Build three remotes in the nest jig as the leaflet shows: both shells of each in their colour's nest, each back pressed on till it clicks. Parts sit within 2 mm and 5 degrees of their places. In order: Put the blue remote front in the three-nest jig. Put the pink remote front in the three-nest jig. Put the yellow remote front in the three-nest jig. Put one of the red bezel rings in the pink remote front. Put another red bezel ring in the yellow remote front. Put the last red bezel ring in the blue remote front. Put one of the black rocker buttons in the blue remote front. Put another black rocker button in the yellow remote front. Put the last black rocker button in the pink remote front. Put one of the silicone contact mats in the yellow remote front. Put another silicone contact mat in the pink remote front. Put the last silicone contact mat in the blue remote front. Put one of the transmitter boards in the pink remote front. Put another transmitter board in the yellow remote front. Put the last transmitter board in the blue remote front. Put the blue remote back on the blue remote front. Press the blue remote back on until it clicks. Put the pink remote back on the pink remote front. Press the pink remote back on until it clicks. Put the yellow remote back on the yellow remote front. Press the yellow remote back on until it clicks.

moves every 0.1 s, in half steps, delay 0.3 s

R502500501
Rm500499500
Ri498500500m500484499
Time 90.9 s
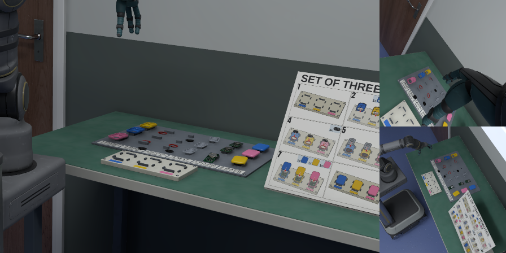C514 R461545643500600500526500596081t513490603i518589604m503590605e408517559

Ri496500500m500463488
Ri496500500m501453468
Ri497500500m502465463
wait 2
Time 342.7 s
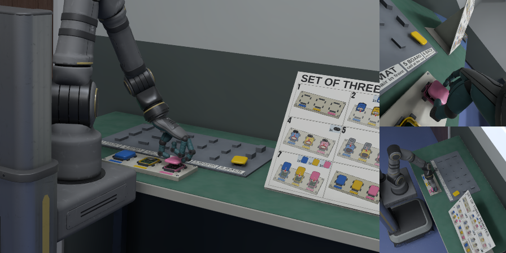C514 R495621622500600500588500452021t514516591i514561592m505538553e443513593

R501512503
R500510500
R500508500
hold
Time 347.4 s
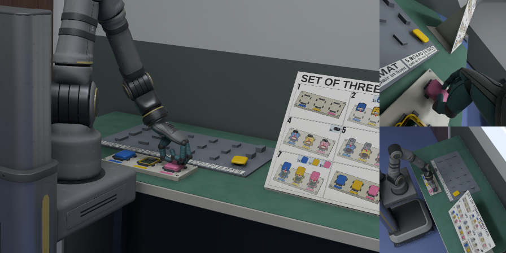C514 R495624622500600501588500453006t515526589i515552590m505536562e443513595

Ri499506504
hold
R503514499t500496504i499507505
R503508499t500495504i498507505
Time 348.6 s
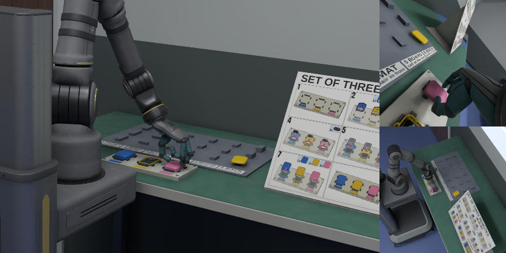C514 R495622622500600501588501453015t515521594i513560595m505536562e443513592

R502498501t500502499i501496498
hold
hold
R502496501t499496499i499504499
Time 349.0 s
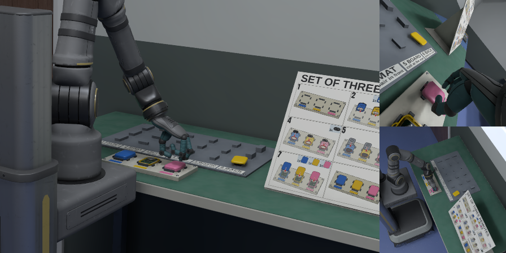C514 R495620622500600501588501453010t515523591i514556592m505536562e443512590

R506494502t499490499i499510499
R524492511498496499500t497487501i498514500
R547494522498494499500t498490501i499510500
R577496539500488500500t498494500
R603498550500484500500
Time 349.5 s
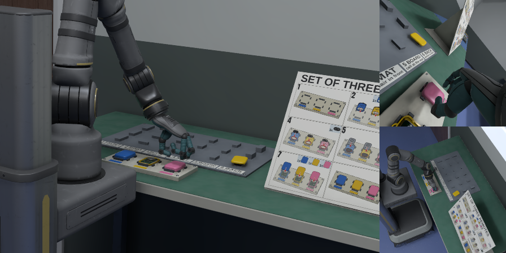C514 R495619622500600501588501453018t514518590i514561591m505536562e443512590

R621498560500482500500t501498500
R630500563501480498500t501499500
R634502565501480498500
R630504563501480498500
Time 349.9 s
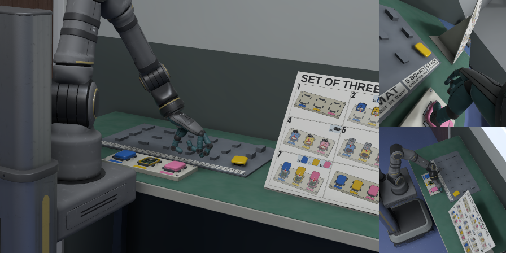C514 R505619627499600500591501458030t512510591i513569592m505536562e445514596

R614508555501482498500
R590514544501486498500
R559516529503490499500
R532514517
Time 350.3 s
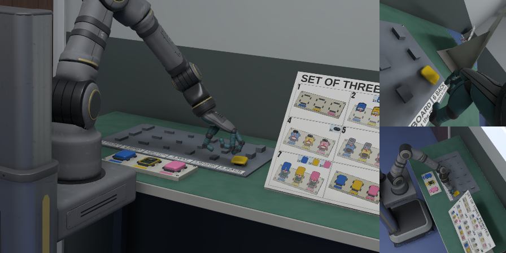C514 R525619637500600500595500467031t513510591i513569592m505536562e452520609

hold
hold
hold
hold
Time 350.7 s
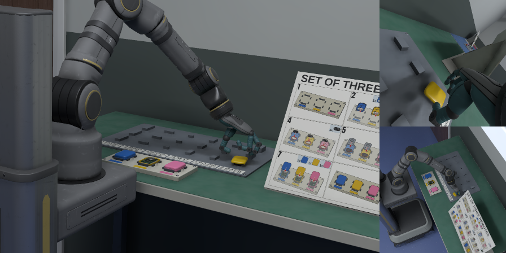C514 R537621643500600500597500474031t513510591i513569592m505536562e458526615

R500510500
R500520500500498500500
R500524500
R500520500
R500512500
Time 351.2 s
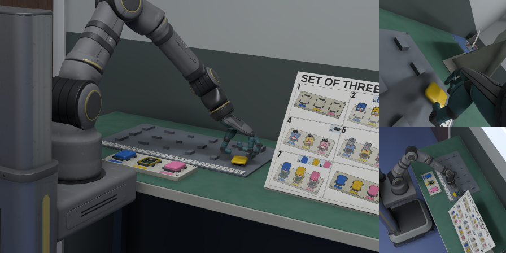C514 R537622643500600501597500474031t513510591i513569592m505536562e459526615

hold
hold
hold
Rt500502500i500497500
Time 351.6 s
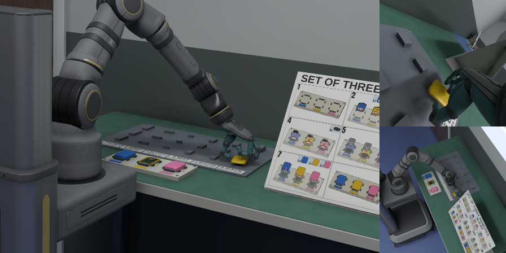C514 R537625643500600500597500475031t513510591i513569592m505536562e459528617

Rt500504500i500495500
hold
Rt501505500i501495500
Ri501495500
Rt501503500i501495500
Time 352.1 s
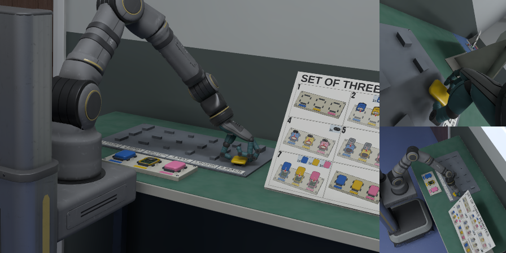C514 R537625643500600500597500475027t513512591i513566592m505536562e459528617

Rt500500499i500499500
R502502501i500498499
Rt500502499i500497498m500500498
Ri500497499m500500497
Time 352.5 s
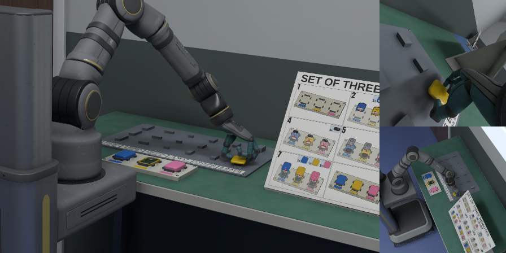C514 R537625643500600500597500475021t513515591i514561592m505536562e459528617

Rt500504499i500496499
Rt500504499i501495499m500500497
Rt500504499i501494498
Rm500500497
